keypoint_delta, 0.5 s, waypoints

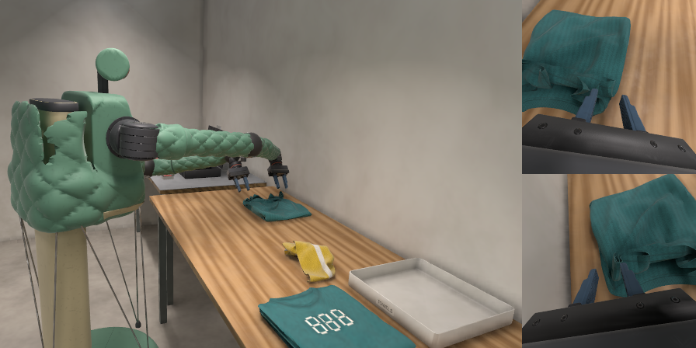R 143 555 2098, 25 74 -62, -91 -5 -42, 40. L -67 555 2006, 36 74 -57, -89 8 -46, 40. Base. Camera 644, 1 23 97, 100 -5 0

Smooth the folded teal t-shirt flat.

R502486475494516519494517519 L520485480488517517489519516 B500500499
